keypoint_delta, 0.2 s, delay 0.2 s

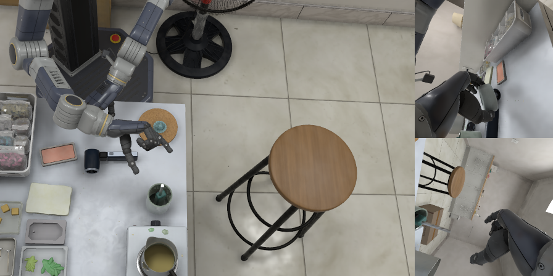R 65 1270 458, 58 31 -75, 81 -10 58, 59, tips 15 -4 124, 15 97 125, 6 43 74, -10 40 66, -22 39 60. L -86 1469 635, 8 82 -56, 80 28 53, 62, tips 15 -10 125, 21 -87 125, 4 -87 125, -12 -81 122, -28 -83 109. Camera 1560, 15 91 38, 99 -16 0

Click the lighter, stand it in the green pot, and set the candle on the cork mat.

R500500500t500500500i500500500m500500500r500500500l500500500 L465520513512460451521484488t501477497i501514500m500509499r500500500l500500500
